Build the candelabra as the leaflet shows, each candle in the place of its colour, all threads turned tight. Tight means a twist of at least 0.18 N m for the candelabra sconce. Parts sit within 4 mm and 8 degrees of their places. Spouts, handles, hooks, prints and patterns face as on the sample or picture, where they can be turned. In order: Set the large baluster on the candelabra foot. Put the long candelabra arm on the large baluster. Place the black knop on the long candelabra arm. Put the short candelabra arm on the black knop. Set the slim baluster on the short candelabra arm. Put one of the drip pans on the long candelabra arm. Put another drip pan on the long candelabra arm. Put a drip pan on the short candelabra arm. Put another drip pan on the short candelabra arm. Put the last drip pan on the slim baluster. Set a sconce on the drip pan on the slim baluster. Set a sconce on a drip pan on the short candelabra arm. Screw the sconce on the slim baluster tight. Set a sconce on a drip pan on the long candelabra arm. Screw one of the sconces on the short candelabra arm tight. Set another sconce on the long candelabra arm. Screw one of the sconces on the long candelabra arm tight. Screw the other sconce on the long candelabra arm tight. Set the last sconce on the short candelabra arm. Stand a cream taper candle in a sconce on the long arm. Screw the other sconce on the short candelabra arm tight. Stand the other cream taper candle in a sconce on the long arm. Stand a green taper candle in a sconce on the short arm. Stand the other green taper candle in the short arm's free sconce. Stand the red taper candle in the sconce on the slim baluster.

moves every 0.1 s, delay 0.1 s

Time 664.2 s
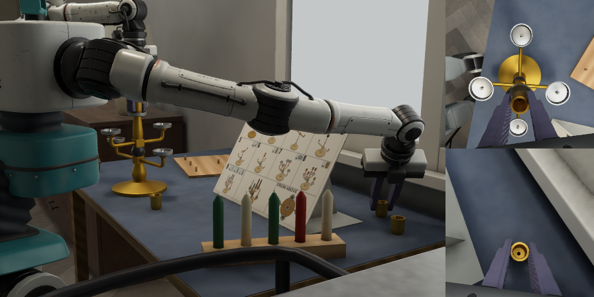C511 R592596546503583555600500494028e520529484 L437544604500600500576500565028e367482628

L501500499500555500500
L501500499500555500500
L501500499500554500500e502507502
L501500499500554500500
L500500499500555500500
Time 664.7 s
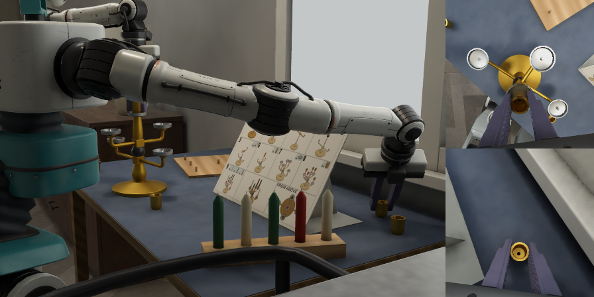C511 R592596546503583555600500494028e520529484 L438544604500600500595500467028e368487629

L500500499500555500500
L500500499500555500500
L500500499500553500500e502506501
L500500499500546500500
L500500499500537500511
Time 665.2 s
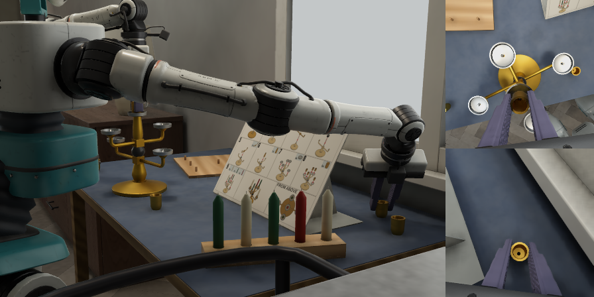C511 R592596546503583555600500494028e520529484 L438544603500600500524500403028e369492630

L500500499500523500500
hold
L500500500500486500500
L500500500500466500500
L500500500500454500500e497491499
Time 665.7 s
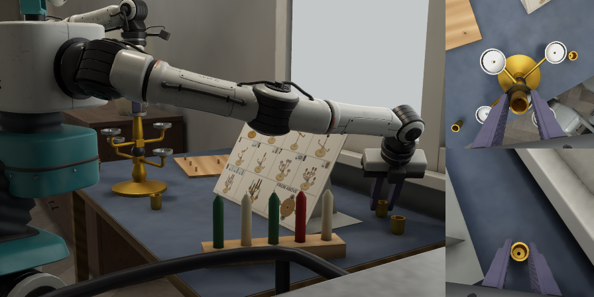C511 R592596546503583555600500494028e520529484 L438544603500600500529500404039e369492630

L500500500500448500500
L500500500500446500500
L500500500500447500500
L500500500499451500500e497489497
L500500500499458500461
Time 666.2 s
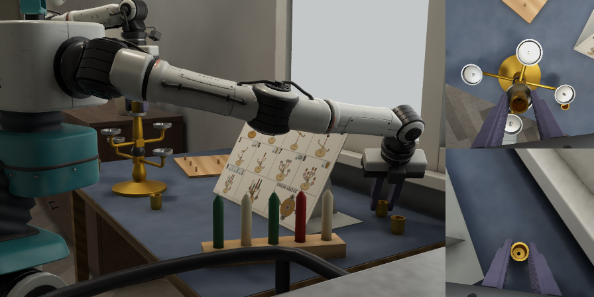C511 R592596545503583555600500494028e520529484 L438544603500600500596500471039e368487629

L500499500500473500500
L500499500500488500500
L500500500
hold
hold
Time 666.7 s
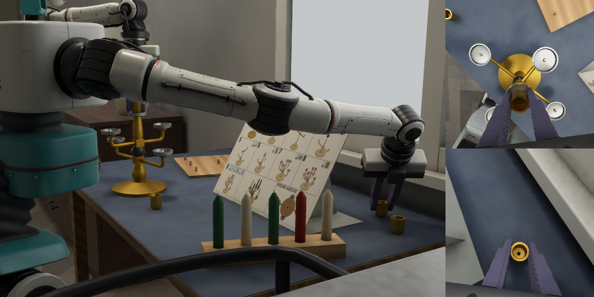C511 R592596545503583555600500494028e520529484 L438544603500600500600500496029e367486629

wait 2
L501500500500510500500
L501500500500521500500
L501500500500525500500
L501500500500525500500
L501500500500525500500
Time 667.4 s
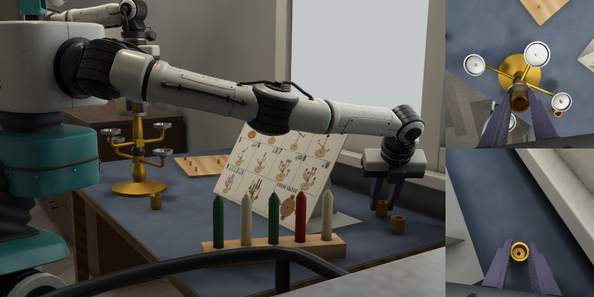C511 R592596546503583555600500494028e520529484 L437544603500600500593500464029e368488629

L501500500500525500500
L501500500500525500500
L501500500500526499500
L501500500500526499500
L501500500500525500500
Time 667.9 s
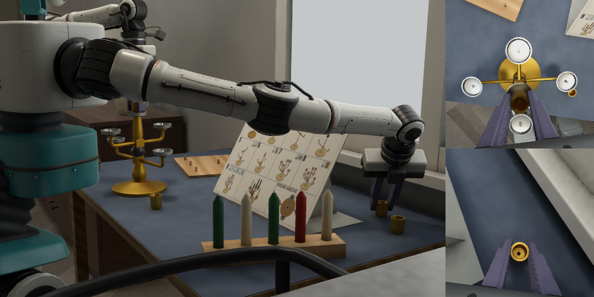C511 R592596546503583555600500494028e520529484 L437544603500600500566500425029e368490630

L501500500500525500500e501501500
L501500500500525500500
L501500500500525499500
L501500500500523499500
L501500500500514500500
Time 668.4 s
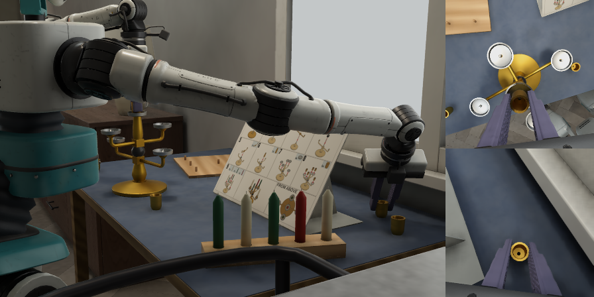C511 R592596546503583555600500494028e520529484 L437544603500600500526500403029e369492630

L501500500500505500500
hold
hold
L501500500500500500510
hold
hold
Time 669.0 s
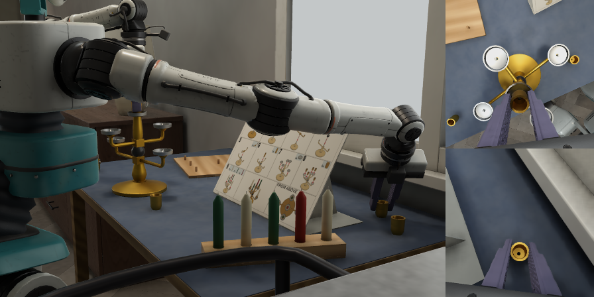C511 R592596546503583555600500494028e520529484 L437544603500600500522500402033e369492630

L501500500
L500500500500489500500
L500500500500470500500
L500500500500455500500
L500500500500448500500e497490498
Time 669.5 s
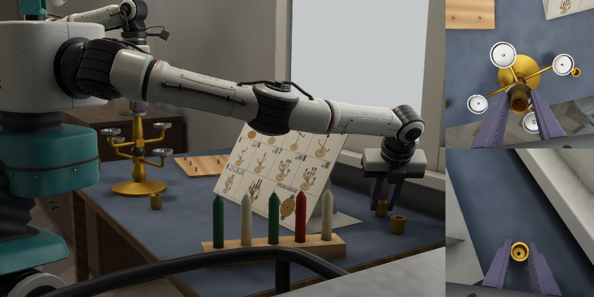C511 R592596546503583555600500494028e520529484 L438544603500600500558500419039e369491630

L500500500500446500500
L500500500500446500500
L500500500499446500500
L500500500499446500500e497489497
L500500500500446500500
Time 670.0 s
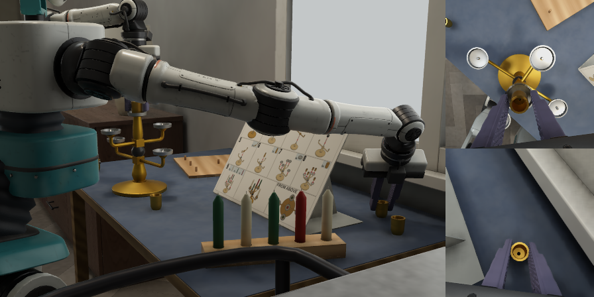C511 R592596546503583555600500494028e520529484 L438544603500600500600500509039e367485629

L500500500500446500500
L500500500500445500500
L500500500500445500500e497488496
L500500499500446500500
L500500500500446500500
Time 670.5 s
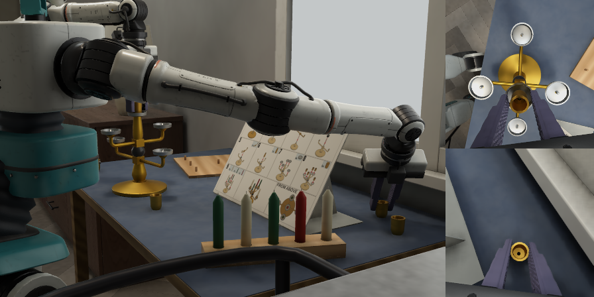C511 R592596546503583555600500494028e520529484 L438544603500600500542500591039e366479627

L500500500500446500500
L500499500500446500500e497486494
L500500500500447500500
L500500500500450500500
L500500500500462500461
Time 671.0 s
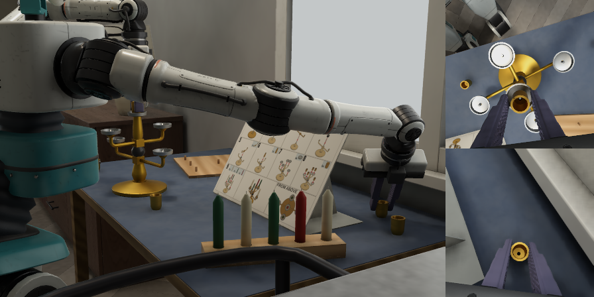C511 R592596545503583555600500494028e520529484 L438544603500600500446500584039e366473624

L500500500500479500500
L500500500500492500500
hold
hold
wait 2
L500500499500511499500
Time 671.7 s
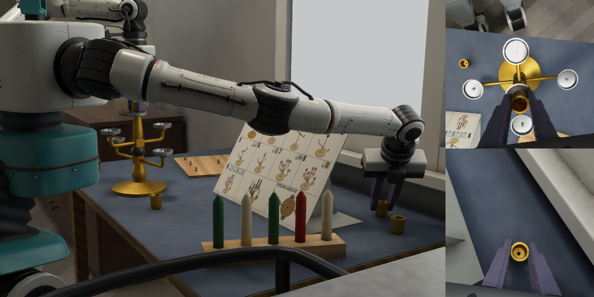C511 R592596546503583555600500494028e520529484 L438544603500600500431500572029e365472623

L500500499500522499500
L500500500500526500500
L501500500500526500500e501504502
L501500500500526500500
L501500500500525500500
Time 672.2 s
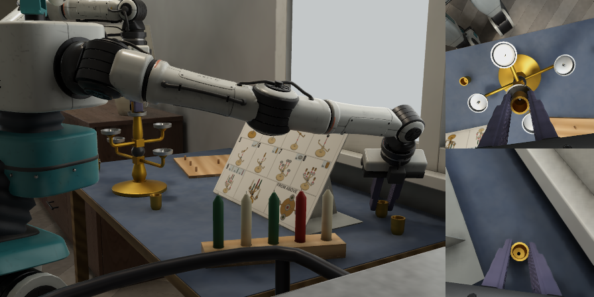C511 R592596546503583555600500494028e520529484 L437544603500600500465500594028e365475625

L501500500500519500500
L501500500500513500500
L501500500500510500500
L501500500500508500500
L501500500500508500500
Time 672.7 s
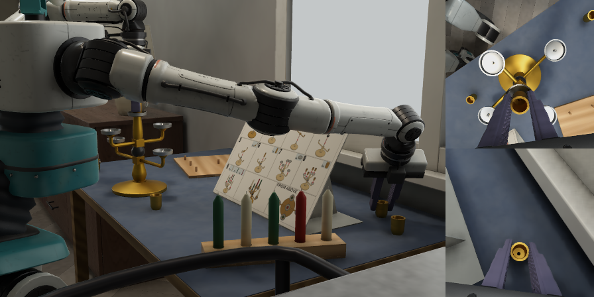C511 R592596546503583555600500494028e520529484 L437544603500600500494500600028e365477626

L501500500500509500500
L502500500500509500500
L502500499500508500500
L502500499500508500500
L501500499500509500500
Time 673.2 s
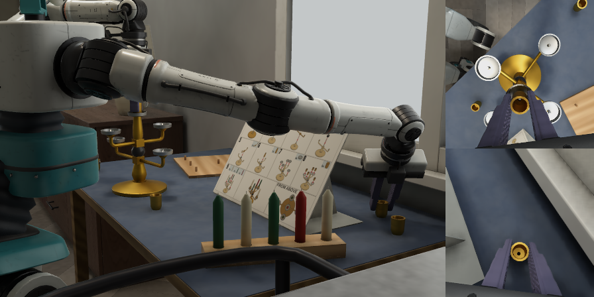C511 R592596546503583555600500494028e520529484 L437544603500600500510500599028e366478626

L501500499500509499500
L501500499500509499500
L501500499500509500500
L501500499500509500500
L501500499500509500500
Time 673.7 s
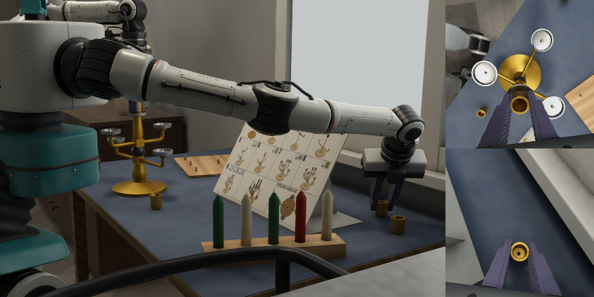C511 R592596546503583555600500494028e520529484 L437544603500600500527500596028e366479627

L501500499500508500500
L501500499500508500500
L501500499500510500500e501499499
L501500499500516500500
L501500499500523500500
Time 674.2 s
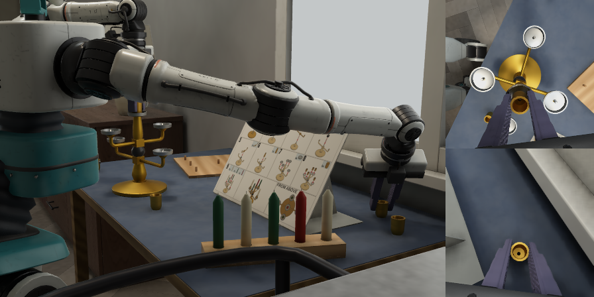C511 R592596546503583555600500494028e520529484 L437544604500600500545500590028e366480627

L501500499500526500500
L501500499500525500500
L501500499500519500500
L501500499500512500500
L501500499500509500500
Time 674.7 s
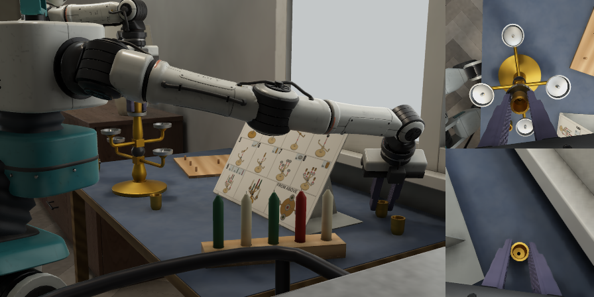C511 R592596546503583555600500494028e520529484 L437544604500600500577500564028e367483628

L501500499500509500500
L501500499500509500500
L501500499500509500500
L501500499500509500500
L501500499500509500500
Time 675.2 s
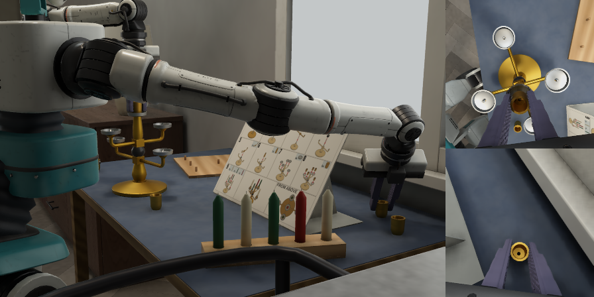C511 R592596546503583555600500494028e520529484 L437544604500600500586500550028e367484628

L501500499500508500500
L501500499500508500500
L501499499500509500500
L501499499500510500500
L501499499500516500500e500499500
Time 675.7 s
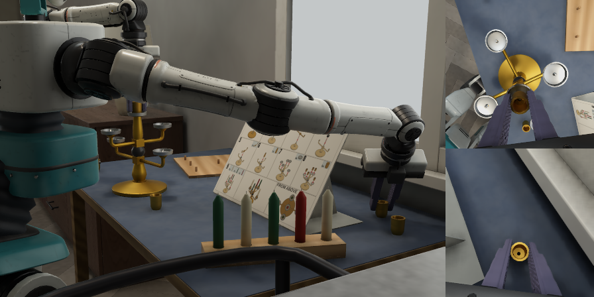C511 R592596546503583555600500494028e520529484 L437544604500600500593500535028e367485629

L501499499500522500500
L501499499500518500500
L501499499500512500500
L501499499500510500500
L501499499500509500500
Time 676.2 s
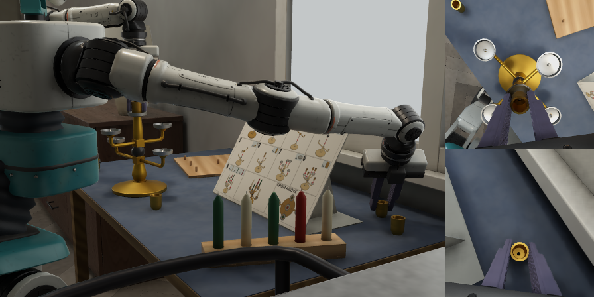C511 R592596546503583555600500494028e520528484 L438544604500600500600500507028e367486629

L501499499500509500500
L501499499500509500500
L501499499500508500500
L501499499500508500500
L501499499500509500500
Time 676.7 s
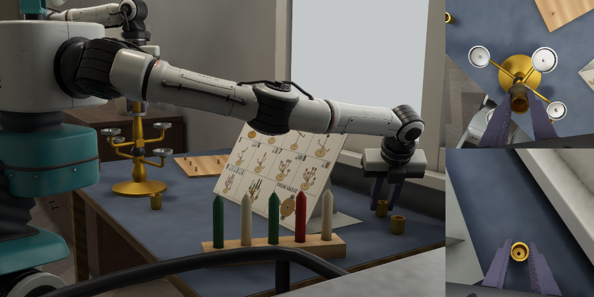C511 R592596546503584555600500494028e520528484 L438544604500600500600500490028e368487629

L501499499500509500500
L500499499500509500500
L500499499500509500500
L500499499500509500500
L500499499500509500500
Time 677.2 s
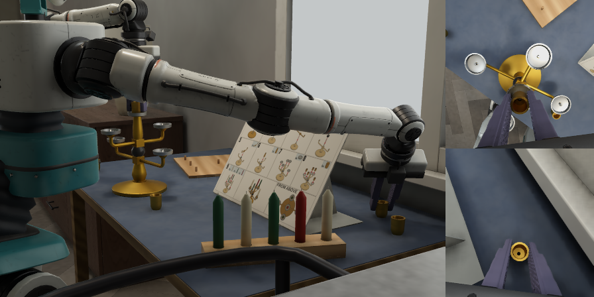C511 R592596546503583555600500494028e520528484 L438544604500600500596500473028e368488630

L500499499500509500500
L500499499500508500500
L500499499500508500500
L500499499500510500500
L500499499500517500500
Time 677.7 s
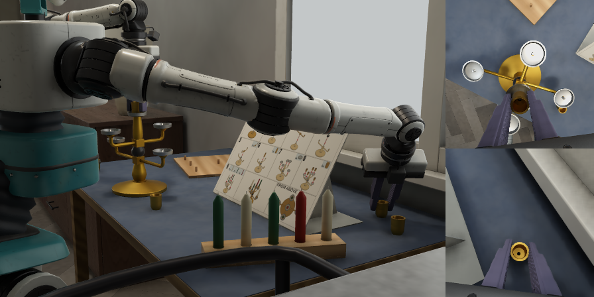C511 R592596546503583555600500494028e520528484 L438544604500600500591500458028e368489630

L500499499500522500500
L500499499500518500500e500500500
L500499499500512500500
L500500500500500500500
hold
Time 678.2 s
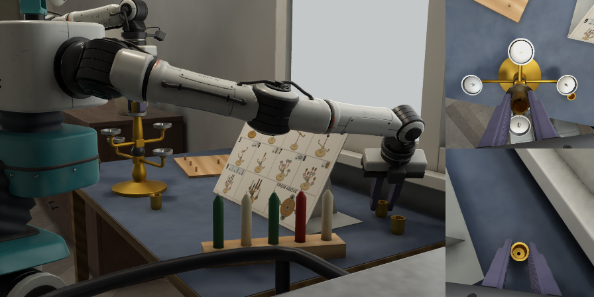C511 R592596546503583555600500494028e520528484 L438544604500600500576500435028e368489630

hold
L500500500500499500500
hold
hold
L500500500500503500500
L500500500500507500500
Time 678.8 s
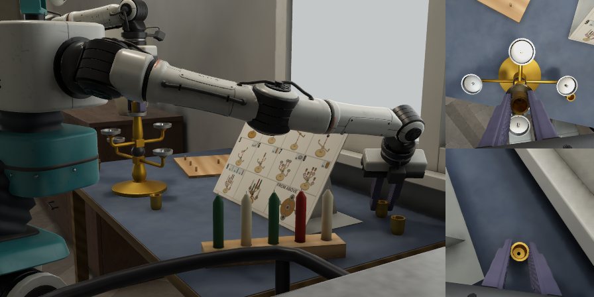C511 R592596546503583555600500494028e520529484 L438544604500600500577500436028e368489630

L500500500500507500500
hold
hold
L500500500500505500500
L500500500500509500500
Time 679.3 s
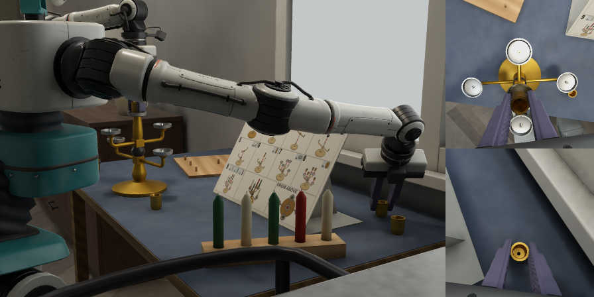C511 R592596546503583555600500494028e520529484 L438544604500600500571500430028e369490630

L500500500500507500500
hold
hold
L500500500500505500500
L500500500500509500500
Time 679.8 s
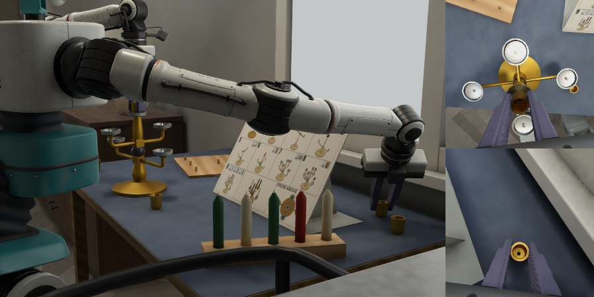C511 R592596546503583555600500494028e520529484 L438544604500600500565500424028e369490630

L500500500500507500500
hold
hold
L500500500500501500516
hold
hold
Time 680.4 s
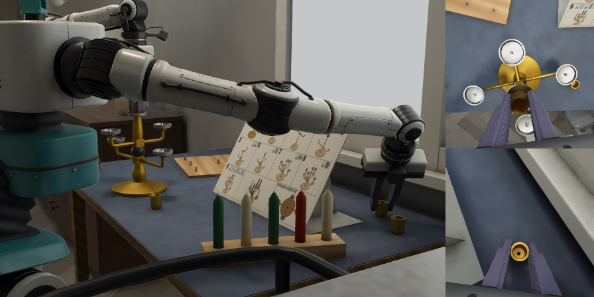C511 R592596546503583555600500494028e520529484 L438544604500600500560500420034e369491630

hold
R500498500 L500498500
R500489501 L500487500
R501478503 L499475500
R501465505 L496473504500498500500e495481495
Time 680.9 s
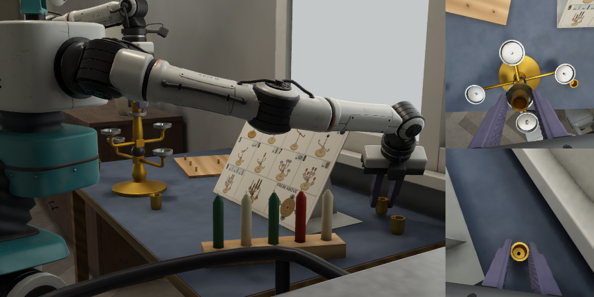C511 R592591546503583555600500494028e521527482 L438538604500600500560500420044e369488629

R500455509500499500500 L493479510500494500500e488479496
R497450513500498500500 L486488518500486500500e482487500
R493449516500497500500 L480497525500478500500
R489451518500497500500 L476506530500471500500
R485452520500497500500 L475512531500466500500
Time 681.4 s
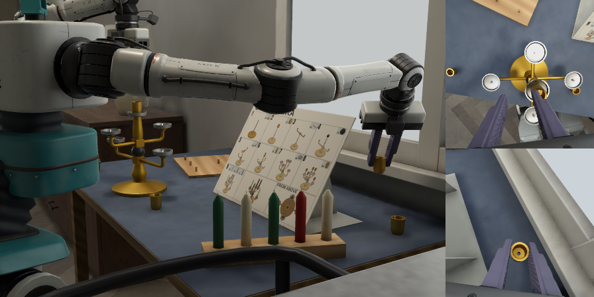C511 R590565554501584555600500498028e522517484 L429534614500600500583500444044e357483630

R480455521500496500500 L476515529500464500500
R475458523501496500500 L478516528500464500500
R471462525501496500500 L480517526500464501500e476505502
R468466525500496500500 L481517524500463501500e479505501
R465470526500496501500 L482517523500463500500e478505500
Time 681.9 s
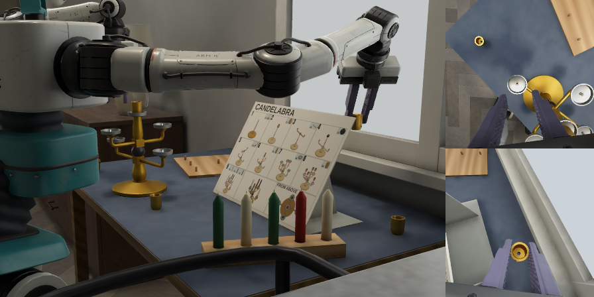C511 R575543566498584555600500505028e522510484 L417543629500600500599500511044e343488632

R462473527501496501500 L482518522500464500500e480507500
R460475528501495500500 L483518522501464500500
R458479527500495500500 L483519522501463500500
R457483527500496501500 L483520521500463500500
R456486527500496501500 L483520521500464500500
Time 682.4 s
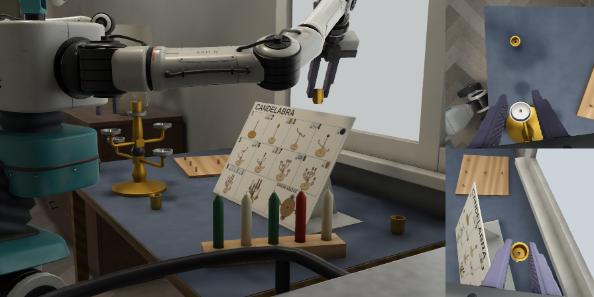C511 R553530581493584554599500513028e522508488 L407553642500600500568500573044e333493632

R455488527500495500500 L483522521500464500500
R454490526501495500500 L483523521500464500500
R453493526501495501500 L483525522501464500500
R453495526500495501500 L483527522501463501500
R453497526500496500500 L483530522500464500500
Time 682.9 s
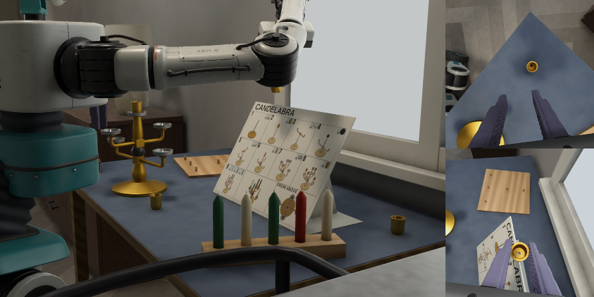C511 R527525596488584554598500522028e522506496 L398567654500600500505500600044e326499632

R452498525500496500500 L484532520500467500500
R452500523500495500500 L487531516501473500500
R452502523500495500500 L490529512501480500500
R452504523501496501500e494496522 L494524507500490500500
R451506522501496501500e493497522 L498518504e501504501
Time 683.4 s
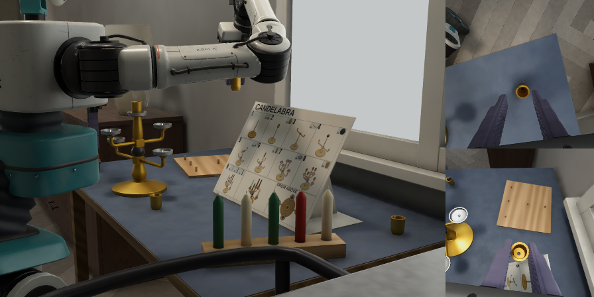C511 R500526609484584552596500529028e519505509 L391583661500600499461500592044e323505631

R452507521500496500500 L500510501
R452509520500497500500 L500502500501500500500
R452512519500497500500
R452514518501497500500
R452517516501497501500
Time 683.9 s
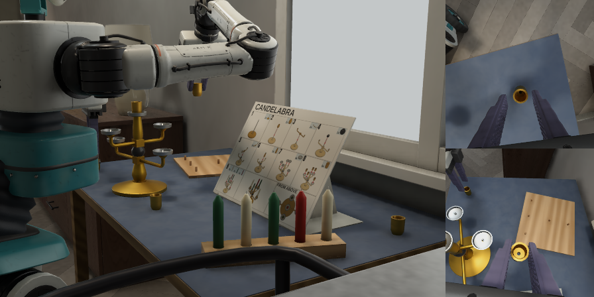C511 R473532620481584552594500535028e513506523 L391586662500600500461500592044e323505631

R453520513500497501500
R460522508500498500500
R468523502 L500500500
R479519498
R490515497
